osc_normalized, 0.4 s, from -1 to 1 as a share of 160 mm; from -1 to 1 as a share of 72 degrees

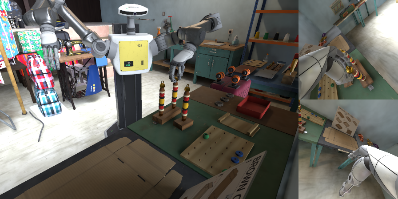R 423 -472 1079, 0 0 -100, 100 0 0, 104, tips 9 -10 133, 25 112 135, 7 113 135, -11 113 131. L 612 86 1004, -1 1 -100, -39 92 2, 27, tips 15 -29 134, 26 -72 135, 7 -72 135, -11 -46 63. Base. Camera 1363 -344 1305, -84 32 -44, 35 94 1

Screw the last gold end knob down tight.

[0.000, 0.000, 0.000, 0.000, 0.000, 0.000, -1.00, 0.000, 0.000, 0.000, 0.000, 0.000, 0.000, 0.000, 0.000, 0.000, 0.000, 0.000, 0.000, -0.008, 0.000, -0.003, 0.001, 0.002, 0.515, 0.46, -0.001, 0.008, 0.000, 0.000, 0.000, 0.000, 0.000, 0.000, 0.000, 0.000, 0.015, 0.033, 0.000, 0.000, 0.000]
